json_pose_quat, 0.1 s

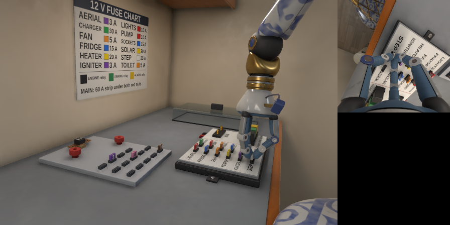R 338 -123 47, -4 15 -99, 97 25 0, 0, tips 0 -10 144, 5 4 145, -4 4 144. Base. Camera 145 435 254, 61 -76 -21, -77 -63 5
{"arm": {"position": [0.338, -0.123, 0.047], "rotation": [0.065, -0.609, -0.789, -0.047], "gripper": 0.000, "thumb": [0.000, -0.010, 0.144], "index": [0.005, 0.004, 0.145], "middle": [-0.004, 0.004, 0.144]}, "base": [0.000, 0.000, 0.000]}

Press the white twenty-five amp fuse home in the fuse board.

{"arm": {"position": [0.341, -0.130, 0.050], "rotation": [0.061, -0.609, -0.789, -0.046], "gripper": 0.046, "thumb": [0.000, 0.021, 0.119], "index": [-0.033, -0.020, 0.099], "middle": [0.030, -0.018, 0.103]}}
